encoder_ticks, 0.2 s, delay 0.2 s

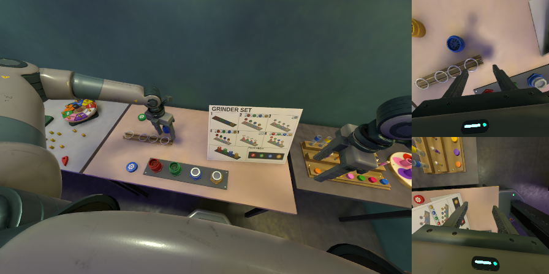R joints 92 75 -94 141 -91 88 -12, 383 -351 1052, 0 0 -100, -98 21 0, 74. L joints 90 52 -117 112 -101 65 -131, 528 304 897, 0 0 -100, -23 -97 0, 74. Torso joints 802. Base. Head 10 55. Camera 126 12 1517, 56 10 -82, 17 -98 0
3100,2902,977,3651,1013,3054,1912,74,3071,2641,721,3323,904,2791,554,74,802,0,0,2048,2162,2673

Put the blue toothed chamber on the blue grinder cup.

3101,2902,977,3652,1013,3054,1912,74,3028,2606,760,3106,973,2771,640,74,803,0,0,2048,2162,2673
